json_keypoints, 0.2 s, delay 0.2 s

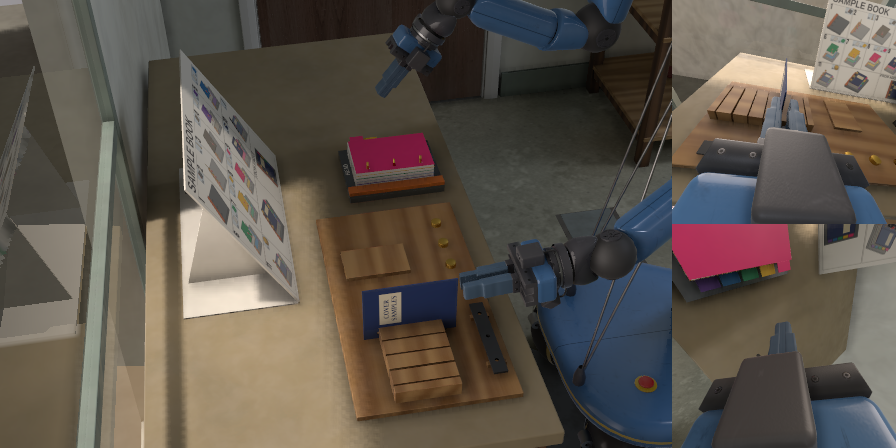R 603 -168 109, 64 6 -76, 76 0 64, 0. L 572 396 97, 99 0 -11, 0 -100 -1, 12. Base. Camera 877 1413 1109, -8 -76 -64, -99 14 -5
{"right": {"points": [525.5, -174.5, 200.6, 595.0, -167.8, 102.5, 610.3, -167.8, 115.4]}, "left": {"points": [452.9, 395.8, 109.6, 572.3, 379.7, 96.9, 572.3, 412.0, 97.0]}, "base": [0.0, 0.0, 0.000]}

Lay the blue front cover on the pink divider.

{"right": {"points": [526.0, -174.4, 200.3, 595.5, -167.7, 102.2, 610.8, -167.7, 115.1]}, "left": {"points": [476.1, 395.8, 106.2, 595.5, 379.7, 93.6, 595.4, 411.9, 93.5]}, "base": [0.0, -0.1, 0.000]}
